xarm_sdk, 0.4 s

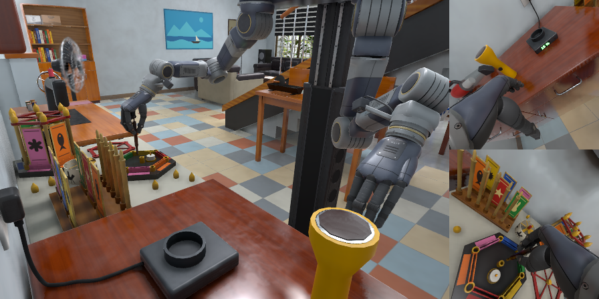R 492 -368 886, 6 0 -100, 100 0 6, 4, tips 15 36 124, 24 55 125, 6 55 125, -10 42 57, -22 41 52. L 350 379 894, 0 0 -100, -100 0 0, 96, tips 15 12 123, 21 -106 124, 4 -106 125, -13 -107 122, -28 -104 102. Base. Camera 829 547 1181, -59 -72 -37, -78 63 1
right.set_servo_cartesian([491.9, -368.2, 885.5, 176.6, 0.1, 89.9])
right.set_gripper_position(36)
right.move_thumb(15.0, 36.2, 124.3)
right.move_index(24.1, 55.4, 125.4)
right.move_middle(6.2, 55.1, 125.4)
right.move_ring(-10.3, 41.7, 57.2)
right.move_little(-21.7, 41.5, 51.9)
left.set_servo_cartesian([350.4, 378.7, 893.7, 179.9, 0.0, -90.0])
left.set_gripper_position(850)
left.move_thumb(15.1, 12.0, 123.1)
left.move_index(21.1, -105.7, 124.2)
left.move_middle(4.0, -106.2, 125.3)
left.move_ring(-12.5, -106.9, 121.5)
left.move_little(-28.1, -104.4, 102.2)
base.move(0.0, 0.0, 0.0)

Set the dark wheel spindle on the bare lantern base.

right.set_servo_cartesian([482.1, -359.8, 878.1, 177.5, 0.6, 89.9])
right.set_gripper_position(0)
right.move_thumb(16.1, 43.7, 121.9)
right.move_index(23.0, 50.8, 124.3)
right.move_middle(6.0, 51.9, 124.1)
right.move_ring(-10.5, 41.9, 57.1)
right.move_little(-21.3, 41.5, 51.7)
left.set_servo_cartesian([350.3, 378.7, 893.9, 179.8, 0.0, -90.0])
base.move(0.0, -0.2, 0.0)
